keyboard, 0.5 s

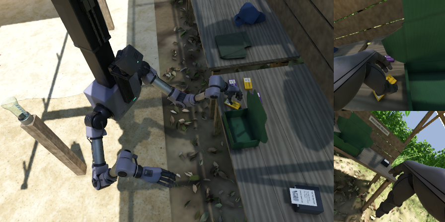R -143 1172 425, 42 91 -5, 90 -42 -11, 96, tips 15 -12 123, 26 105 124, 5 106 125, -16 106 122, -40 102 103. L 305 1228 932, 18 95 -26, -87 3 -49, 44, tips 15 -18 124, 23 -76 125, 5 -77 125, -13 -77 122, -34 -77 109. Base. Camera 1346, -9 81 58, 99 11 0

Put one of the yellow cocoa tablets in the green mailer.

L> a3 f22 w42 k1 q16 l1 z28 thumb 0 14 0 index 2 -13 0 middle 0 -15 0 ring -2 -13 0 little -3 -13 -1
